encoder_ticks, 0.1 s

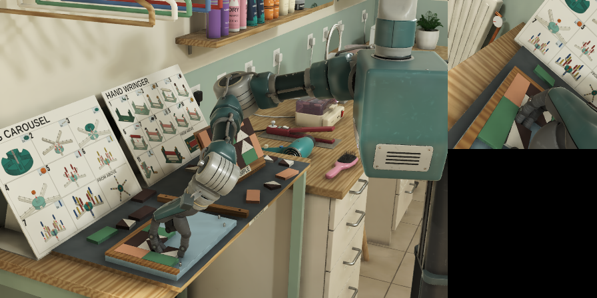R joints 75 20 -104 108 35 -91 114, 490 25 921, 1 0 -100, 95 -31 1, 32, tips 13 23 124, 23 70 125, 6 70 125, -10 43 56, -22 42 51. Torso joints 787. Base. Camera 245 1249 1609, 10 -93 -34, -99 -11 1
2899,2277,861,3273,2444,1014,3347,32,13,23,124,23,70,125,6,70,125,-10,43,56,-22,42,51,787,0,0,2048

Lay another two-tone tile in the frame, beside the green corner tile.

2896,2277,858,3274,2440,1013,3350,33,15,22,124,23,72,125,6,71,125,-10,42,56,-21,41,52,787,0,0,2048
